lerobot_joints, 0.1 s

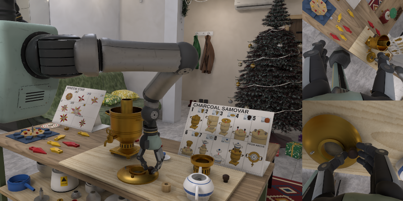R joints 93 42 -124 104 -59 -6 -136, 477 -254 56, 0 -2 -100, 28 -96 2, 24, tips 0 -21 145, 23 18 147, 0 21 147, -23 17 147. L joints 34 128 12 136 -69 42 -87, 357 346 530, 43 -6 -90, 52 -80 30, 126, tips 0 76 145, 23 -74 147, 0 -74 147, -23 -74 147. Torso joints 785. Base. Camera -381 -818 536, 82 54 -19, 55 -83 1
{"right_j1.pos": 93.1, "right_j2.pos": 41.9, "right_j3.pos": -124.0, "right_j4.pos": 103.9, "right_j5.pos": -59.4, "right_j6.pos": -5.8, "right_j7.pos": -136.2, "right_grip.pos": 19, "right_thumb_x.pos": 0.0, "right_thumb_y.pos": -21.1, "right_thumb_z.pos": 144.9, "right_index_x.pos": 23.0, "right_index_y.pos": 18.1, "right_index_z.pos": 146.5, "right_middle_x.pos": 0.0, "right_middle_y.pos": 20.8, "right_middle_z.pos": 146.8, "right_ring_x.pos": -23.0, "right_ring_y.pos": 17.2, "right_ring_z.pos": 147.0, "left_j1.pos": 34.4, "left_j2.pos": 127.8, "left_j3.pos": 12.3, "left_j4.pos": 136.2, "left_j5.pos": -69.4, "left_j6.pos": 42.4, "left_j7.pos": -87.0, "left_grip.pos": 100, "left_thumb_x.pos": 0.0, "left_thumb_y.pos": 75.7, "left_thumb_z.pos": 144.9, "left_index_x.pos": 23.0, "left_index_y.pos": -74.1, "left_index_z.pos": 146.5, "left_middle_x.pos": 0.0, "left_middle_y.pos": -74.1, "left_middle_z.pos": 146.5, "left_ring_x.pos": -23.0, "left_ring_y.pos": -74.1, "left_ring_z.pos": 146.5, "t1.pos": 784.7, "forward.pos": 0.0, "left.pos": 0.0, "turn_left.pos": 0.0}

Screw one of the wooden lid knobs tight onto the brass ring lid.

{"right_j1.pos": 93.0, "right_j2.pos": 41.7, "right_j3.pos": -123.9, "right_j4.pos": 104.0, "right_j5.pos": -59.4, "right_j6.pos": -5.9, "right_j7.pos": -136.0, "right_grip.pos": 17, "right_thumb_x.pos": 0.0, "right_thumb_y.pos": -19.3, "right_thumb_z.pos": 145.0, "right_index_x.pos": 23.0, "right_index_y.pos": 13.4, "right_index_z.pos": 146.4, "right_middle_x.pos": 0.0, "right_middle_y.pos": 21.9, "right_middle_z.pos": 146.4, "right_ring_x.pos": -23.0, "right_ring_y.pos": 12.5, "right_ring_z.pos": 146.4, "left_j1.pos": 34.4, "left_j2.pos": 127.8, "left_j3.pos": 12.3, "left_j4.pos": 136.2, "left_j5.pos": -69.4, "left_j6.pos": 42.4, "left_j7.pos": -87.0, "left_grip.pos": 100, "left_thumb_x.pos": 0.0, "left_thumb_y.pos": 75.8, "left_thumb_z.pos": 144.9, "left_index_x.pos": 23.0, "left_index_y.pos": -74.1, "left_index_z.pos": 146.5, "left_middle_x.pos": 0.0, "left_middle_y.pos": -74.1, "left_middle_z.pos": 146.5, "left_ring_x.pos": -23.0, "left_ring_y.pos": -74.1, "left_ring_z.pos": 146.5, "t1.pos": 784.6, "forward.pos": -0.2, "left.pos": -0.2, "turn_left.pos": 0.0}
